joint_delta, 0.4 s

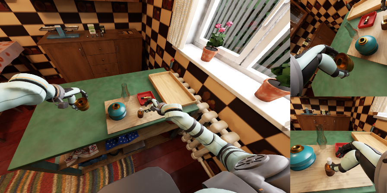R joints 14 38 -18 130 39 -78 105, 466 -176 849, 29 61 -74, 91 -42 0, 32, tips 12 17 104, 18 62 105, 3 61 105. L joints 86 69 -75 113 84 -61 60, 525 140 943, 0 0 -100, -87 50 0, 51, tips 12 -7 105, 18 -71 105, 3 -70 106. Torso joints 206. Base. Camera 153 -39 1327, 62 -26 -74, -33 -94 5

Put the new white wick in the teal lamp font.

R508463471463455517495492t500505500i500495500m500495500 L500500500500500500500485t501483499i500512499m500506499 B500500500
